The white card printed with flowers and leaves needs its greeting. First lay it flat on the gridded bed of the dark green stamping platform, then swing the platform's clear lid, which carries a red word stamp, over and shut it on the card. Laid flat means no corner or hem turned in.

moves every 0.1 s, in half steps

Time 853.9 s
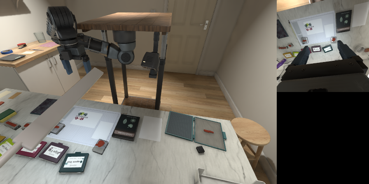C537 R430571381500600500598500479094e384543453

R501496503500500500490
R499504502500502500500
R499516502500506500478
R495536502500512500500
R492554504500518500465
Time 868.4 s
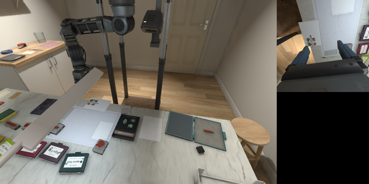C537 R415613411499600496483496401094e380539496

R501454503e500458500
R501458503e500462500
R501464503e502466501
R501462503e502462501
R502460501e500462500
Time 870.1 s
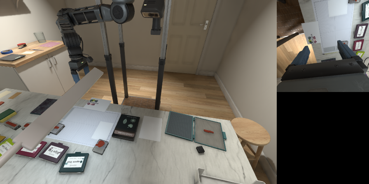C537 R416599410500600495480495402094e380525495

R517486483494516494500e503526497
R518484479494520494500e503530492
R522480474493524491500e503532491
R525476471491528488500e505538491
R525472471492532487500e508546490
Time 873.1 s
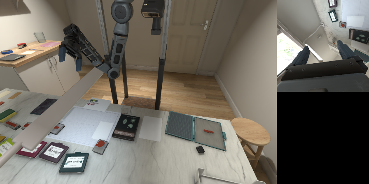C537 R412570398514552416533578554094e453612468

R460570528490514511500
R466578537493514514500
R474586544497516514500
R483592547502514513500
R492596552508512513500e593498508
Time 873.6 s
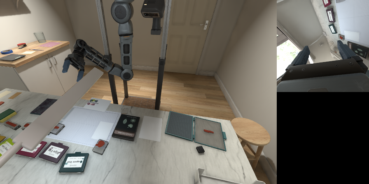C537 R404592407499548412530584545094e479615467

R498598559510512512500e589494513
R507596562513510511500e585492511
R515594565515508512500e580488508
R521590565517506511500e575486510
R526584564518504509500e569484510
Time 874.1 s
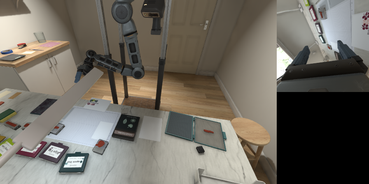C537 R407618422486557419525581552094e500613470

R533578563517502506500e564482510
R535572562517502506500
R536566560518500504500
R535558555518500504500
R533548550516498504500
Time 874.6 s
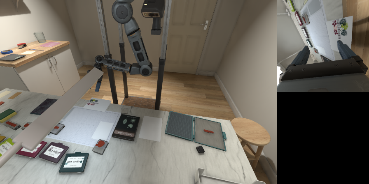C537 R416637438483567428522574564094e515608472

R531542545514498503500
R529534538510498501500
R525528532508498501500
R518520526508498501500
R511512517
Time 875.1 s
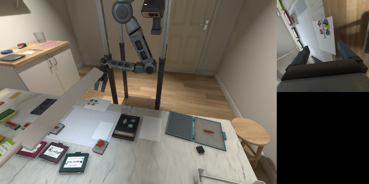C537 R423646447483574435519568571094e523604474

R507504509
R502500505
hold
hold
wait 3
R497498501
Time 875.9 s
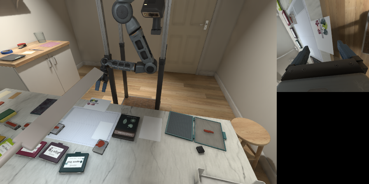C537 R424647448483574435519567572094e523604474

hold
hold
hold
R502504501500500500480
R502510501500500500461
R502518501
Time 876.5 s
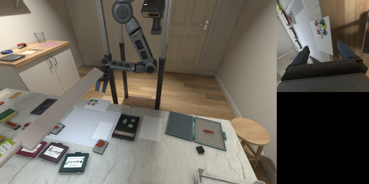C537 R424649448483574435519567572094e523604474

R503524499500498500460
R503528499
R503528499502498501460
R501526498502500501460
R503526499500500500460e500500494
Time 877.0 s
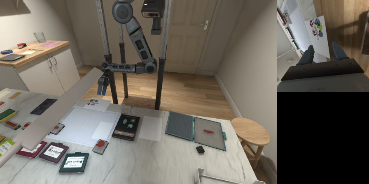C537 R424656447483575436518567572058e523604475

R502520501500500500466
R502514501
hold
hold
hold
R499506497
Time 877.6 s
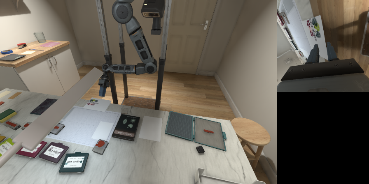C537 R425659447484575436518567572028e523604474

R498516495
R495524490
R495526485
R494520481
R494512481
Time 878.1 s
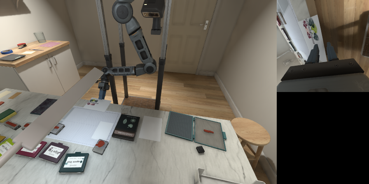C537 R424665443484575436518566572028e522605475

R493506483
R495502485
R496500492
hold
hold
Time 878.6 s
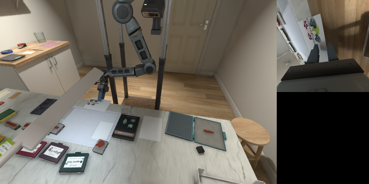C537 R423667440484575436518566573028e521605474

hold
R502492501500500500489
R500486500500500500479e503500492
R500478500
R498470499498500499472
R501464498
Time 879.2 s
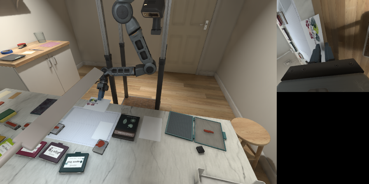C537 R423663440484575436518566572012e521605474

R499460497
R500460494
R497458490
R495454483e500500494
R495448477e496502492
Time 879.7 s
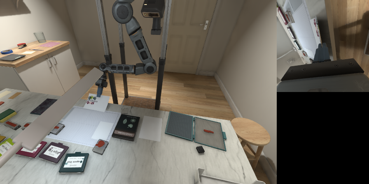C537 R422653437484575435518567572001e522605474

R493440472e493504495
R492434463e487506500
R495430454500496500500e483508500
R503436444498492499500e478510501
R518452426498482499500e475512504
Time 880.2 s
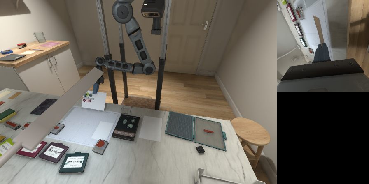C537 R421637426485575435517566573001e518606473

R532470405496472499500e472512507
R547484392496466499500e469512508
R556492391496464499500e468512506
R569496395496462499500e473510505
R580496401496462499500e475508504
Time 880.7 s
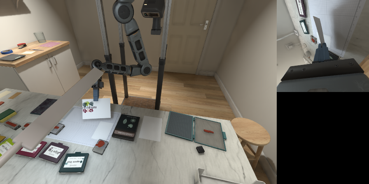C537 R434633399506574433496568573001e510609475

R588496408496464499500e479506505
R595494413496466499500e480506503
R602494422496466499500e484506503
R610494431496466499500e487504502
R613496445497466497500e490502505
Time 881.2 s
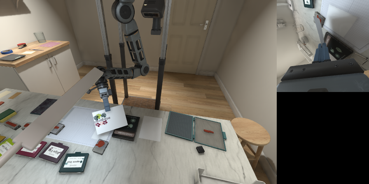C537 R459633377527572436474569567001e506611476

R620494450497466497500e492502506
R619494460496468499500e494502504
R625494466496470499500e494502504
R626494479496470499500e499500508
R631494490496470499500e501498509
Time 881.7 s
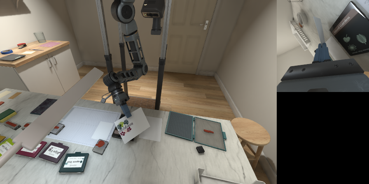C537 R491632367545570445457571556001e504611477

R630494498496470499500e503498510
R630494504499470497500e500500506
R622496510499472497500e500500506
R617498517497472497500e501498509
R611502527496474499500e505496515
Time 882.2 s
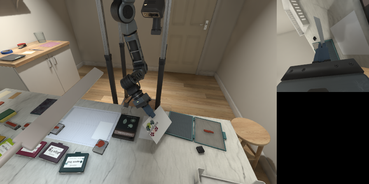C537 R524632368559569458446573542001e504611479

R604504535498476499500e510496519
R598504540498478499500e510496519
R598504540498478499500e509496516
R592504539498478499500e504496512
R585504537499480497500e501498509
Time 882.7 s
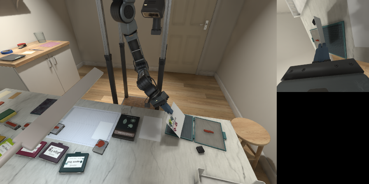C537 R550634377567568470439573529001e506610484

R566502528499484497500e499500504
R542500519498490499500
R519498511
hold
hold
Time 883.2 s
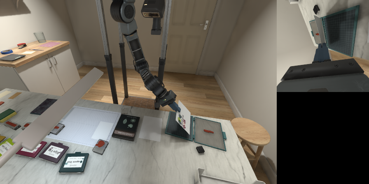C537 R560635381570567475437574524001e507610484

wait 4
R497496501
hold
hold
hold
R503508503
R504520506
R508532507
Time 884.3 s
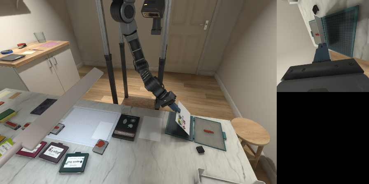C537 R560637381570567474437574524001e507610485

R509538510500498500500
R506540508
R499538508500500500510
R490532509500500500505e509494512
R483526511500500500520
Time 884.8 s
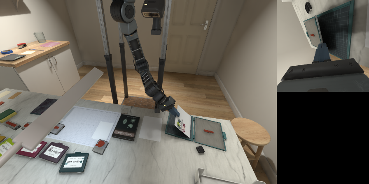C537 R561648383570567475437574523005e507609487

R480524508
R483524507
R487524506
R491524507
R492524506
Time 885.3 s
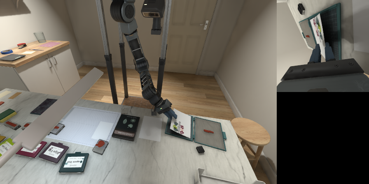C537 R557655385570567475437574524021e507609489

R494522504
R497518503499500502500
R497512501
R497506501
hold
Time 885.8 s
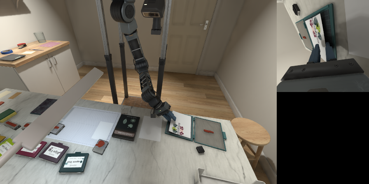C537 R556659385570567475437574523021e506609489

hold
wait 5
R496496505
R492496506498500499503
R484494509
R480488510500500500509e509496510
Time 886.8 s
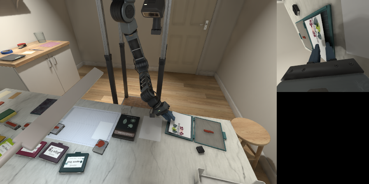C537 R555659386570567475437574523021e507609490

R480472510
R485456505499498502508
R506448500492492504500
R531452492485482505506
R562464482477470511500e466518458
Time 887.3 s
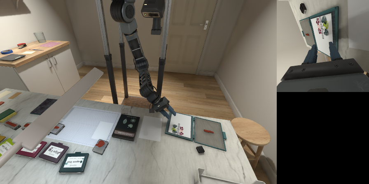C537 R555650386570568476434574516043e506609490

R580478471469462516507e450524433
R584488473467462516500
R574492478470466513500
R568494482473470511507
R560498486477472511500
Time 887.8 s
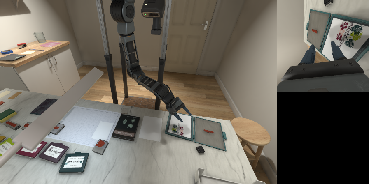C537 R574648379567571479426563476057e489614469

R555500488480472510500e408494361
R553500487480474510500
R560498486478474509507
R571502479473468511500
R586504474467458516500
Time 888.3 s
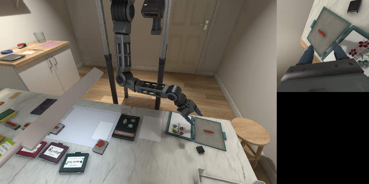C537 R588649374564574481430547446064e475609435

R598506469462454518500
R601508466464456517500
R601514468467462514500
R597518467470466513500
R591524471474470512500
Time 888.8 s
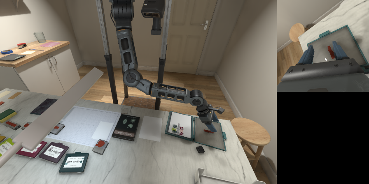C537 R614653365560578481451516414064e495591407

R585522471477472511500
R568516478480478508500
R546508485487486506500
R522504491493494502500
hold
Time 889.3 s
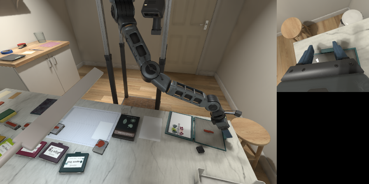C537 R629657359558579480466501406064e516579403

hold
hold
R493502495500500500497
R490510488
R488516487
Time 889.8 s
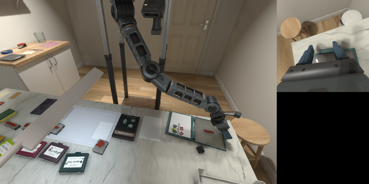C537 R628658357558579479466500406064e517579403

R493518491
R495518496500500500497
R498512499
hold
R499500504
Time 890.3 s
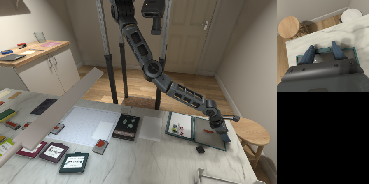C537 R627662356558579479466501406057e519579404

hold
R499500504500500500497
hold
R499500504500500500497
hold
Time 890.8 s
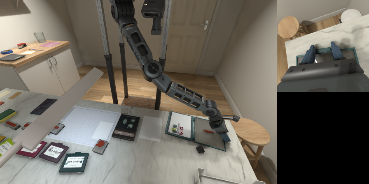C537 R627662356558579479466500406052e519579404

R500500506502500501497
hold
R500500506502500501497
hold
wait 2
R498488506501500498500
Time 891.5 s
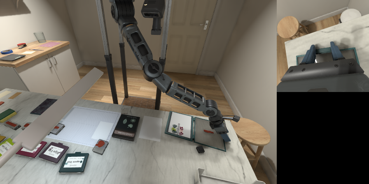C537 R627662356557579479466500406050e519579404

R497474508
R494450504501500496500
R488432504499500496500
R479420505499500496500
R471410511499500496500
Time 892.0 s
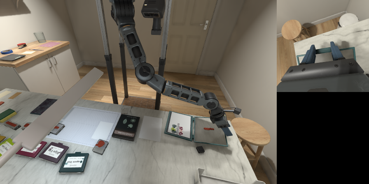C537 R624648357559577477465499406050e509581400

R460408516500500494500
R453414519500498494500
R446420521500498494500
R441428523500500494500
R431436526
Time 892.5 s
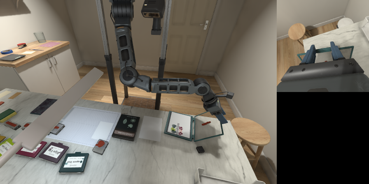C537 R611629361563574476465500406050e489586399

R424442528499500496500
R421454531499500496500e420524522
R418464532499500496500
R416474533501498496500
R413484535501498496500
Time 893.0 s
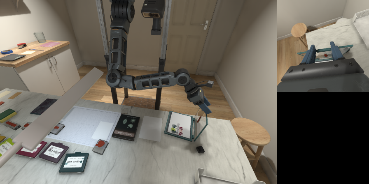C537 R590620369566571476466500406050e468593407

R411496534499500496500
R413506535499500496500
R414516533499500496500e418516562
R416526532501500496500
R422538529499500496500
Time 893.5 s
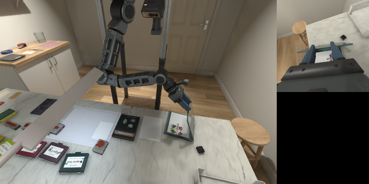C537 R568624377569568474465500406050e447599423

R427548527500500494500
R433558527500500494500
R438566525500498494500
R448574522498500493500
R455576518498500493500
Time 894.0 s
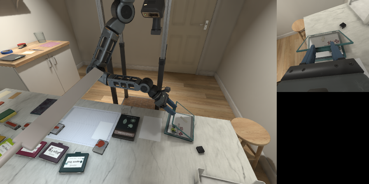C537 R552640383573563473465500406050e429596436

R467574516500500494500
R475564510500500494500
R482558508
R487550506499500496500
R492542504
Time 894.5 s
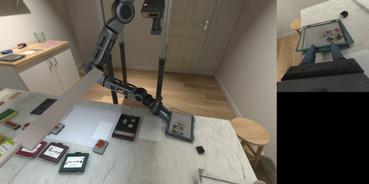C537 R546656385576558471465499406050e425595441

R497534503
R499522504504498499500
R501514504
hold
hold
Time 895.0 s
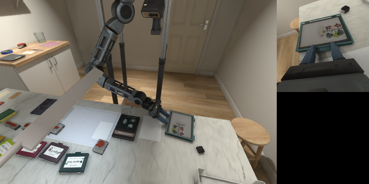C537 R546661385576558472466500406050e426595439

hold
R501498503501500498514
hold
hold
R499496502
hold
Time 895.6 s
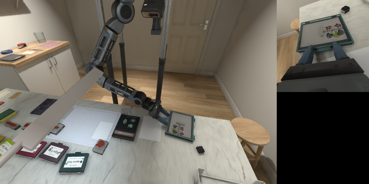C537 R546661385577557472465501406064e426595439

hold
R497492503500500500513
R494484504
R487468506500500500515
R478446509
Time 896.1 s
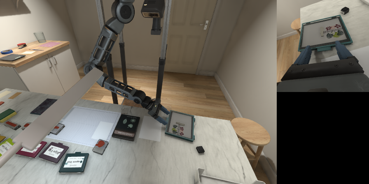C537 R545658386577558472466501406086e423594440

R471426511500500500508
R468412512
R473418511
R481440510
R490464505e482484496
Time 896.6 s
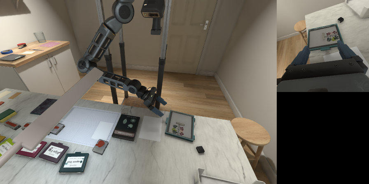C537 R538640388577558472465501406094e414588444

R497484503
hold
R501498503
hold
hold
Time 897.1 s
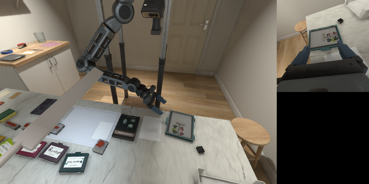C537 R537638389577558472465501406094e413587443

hold
hold
hold
hold
hold
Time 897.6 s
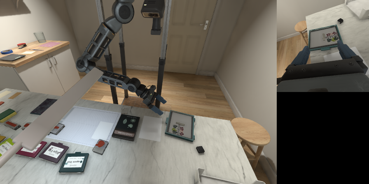C537 R537638389577558472465501406094e413587443

done
